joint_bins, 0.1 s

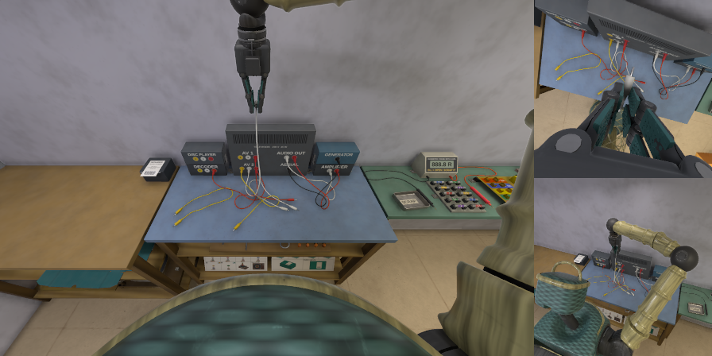R joints 136 24 69 102 -54 -82 68, 649 30 461, 9 0 -100, 0 -100 0, 11. Torso joints 583. Base. Head 0 46. Camera 131 -1 682, 70 0 -72, 0 -100 0

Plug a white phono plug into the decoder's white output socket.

128 128 128 128 128 128 128 0 128 128 128 128 128 128
